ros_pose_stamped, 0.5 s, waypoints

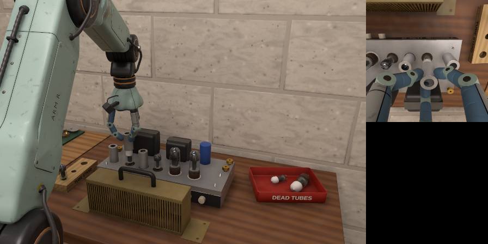R 501 134 1030, 1 0 -100, 49 87 1, 19, tips 0 -15 145, 16 12 146, -16 6 145. Base. Camera -232 -325 1408, 87 34 -37, 37 -93 0
pose: {position: {x: 0.5008, y: 0.1337, z: 1.0301}, orientation: {x: 0.252, y: 0.968, z: 0.002, w: 0.003}}
gripper: {position: 0.0186}
thumb: {thumb_x: 0.0000, thumb_y: -0.0148, thumb_z: 0.1448}
index: {index_x: 0.0156, index_y: 0.0117, index_z: 0.1461}
middle: {middle_x: -0.0165, middle_y: 0.0062, middle_z: 0.1452}
base: {forward: 0.0000, left: 0.0000, turn_left: 0.000}

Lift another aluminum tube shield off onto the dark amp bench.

pose: {position: {x: 0.4469, y: 0.1825, z: 1.0156}, orientation: {x: 0.252, y: 0.968, z: 0.002, w: 0.002}}
gripper: {position: 0.0392}
thumb: {thumb_x: 0.0000, thumb_y: 0.0201, thumb_z: 0.1188}
index: {index_x: -0.0274, index_y: -0.0172, index_z: 0.1001}
middle: {middle_x: 0.0285, middle_y: -0.0128, middle_z: 0.1022}
base: {forward: 0.0001, left: 0.0000, turn_left: 0.000}
